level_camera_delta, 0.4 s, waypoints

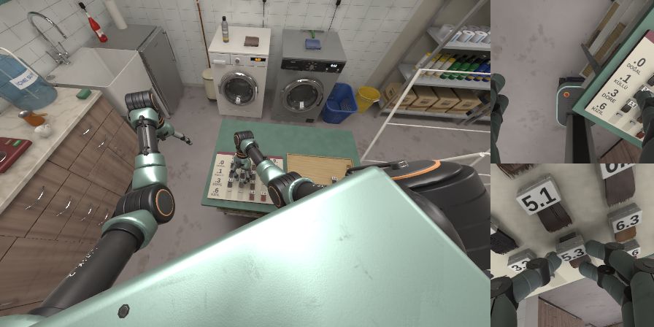R -21 780 349, -6 90 -43, 89 -14 -42, 20, tips 0 -19 145, 12 20 147, -12 14 146. L -313 578 407, 0 100 0, 91 0 41, 126, tips 0 75 145, 12 -74 147, -12 -74 147. Base. Head -24 60. Camera 829, 0 87 50, 100 0 0

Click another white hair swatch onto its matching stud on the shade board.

R500511501500500500485t500503499i500494498m500500500 L500500500 B500500500
